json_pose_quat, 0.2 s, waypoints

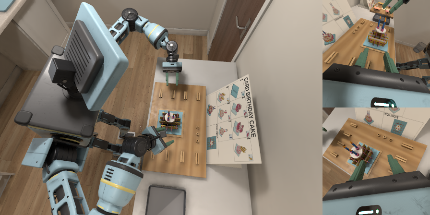R 488 -95 180, 53 43 -73, 64 -77 0, 64. L 485 224 140, 10 -92 -38, -99 -11 -1, 44. Base. Camera 501 -273 898, -7 41 -91, 99 12 -3
{"right": {"position": [0.488, -0.095, 0.180], "rotation": [0.124, -0.876, -0.314, -0.344], "gripper": 0.064}, "left": {"position": [0.485, 0.224, 0.140], "rotation": [0.370, 0.617, -0.556, 0.416], "gripper": 0.044}, "base": [0.000, 0.000, 0.000]}

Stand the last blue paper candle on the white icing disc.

{"right": {"position": [0.488, -0.125, 0.175], "rotation": [0.147, -0.851, -0.368, -0.345], "gripper": 0.070}}
